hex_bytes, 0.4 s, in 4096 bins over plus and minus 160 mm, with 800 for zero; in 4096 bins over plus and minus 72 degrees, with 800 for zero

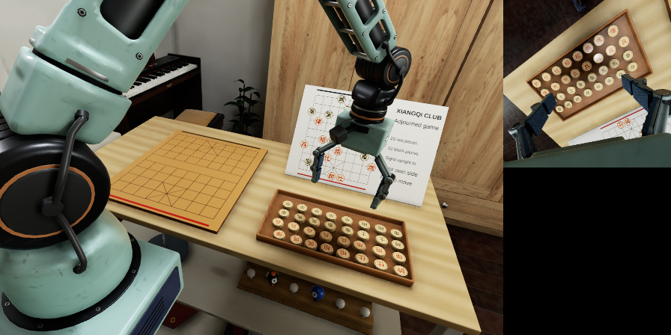R 233 387 501, 0 100 0, -80 0 60, 129. Base. Camera 1306, 3 55 83, 100 -6 0

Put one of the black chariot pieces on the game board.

888B679997FE80296D8CA800800800
